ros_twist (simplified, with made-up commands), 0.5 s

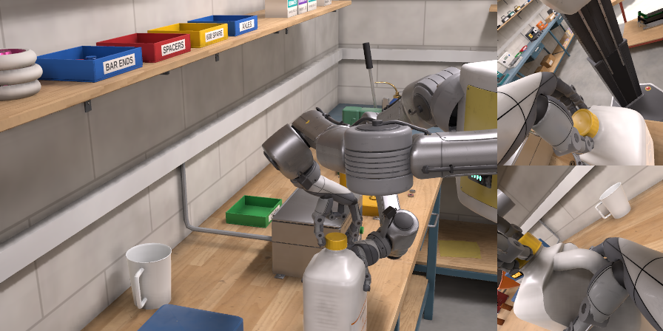R 321 -252 159, 66 69 -30, 68 -72 -14, 104, tips 8 -14 130, 25 119 132, 7 116 134, -11 118 129. L 324 -245 270, 0 1 -100, 100 -9 0, 43, tips 13 -18 135, 26 -77 136, 7 -77 136, -11 -43 71. Camera 1002 866 853, -38 -87 -31, -91 41 -3

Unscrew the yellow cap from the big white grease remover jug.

right_twist: {linear: {x: 0.000, y: 0.000, z: 0.000}, angular: {x: 0.00, y: 0.00, z: 0.00}}
right_gripper: {position: 0.100}
right_thumb: {thumb_x: 0.000, thumb_y: 0.000, thumb_z: 0.000}
right_index: {index_x: 0.000, index_y: 0.000, index_z: 0.000}
right_middle: {middle_x: 0.000, middle_y: 0.000, middle_z: 0.000}
right_ring: {ring_x: 0.000, ring_y: 0.000, ring_z: 0.000}
left_twist: {linear: {x: 0.001, y: -0.001, z: 0.000}, angular: {x: -0.01, y: -0.01, z: 0.45}}
left_gripper: {position: 0.025}
left_thumb: {thumb_x: 0.007, thumb_y: -0.074, thumb_z: -0.023}
left_index: {index_x: -0.004, index_y: 0.038, index_z: -0.011}
left_middle: {middle_x: -0.001, middle_y: 0.035, middle_z: -0.013}
left_ring: {ring_x: 0.000, ring_y: 0.000, ring_z: -0.011}
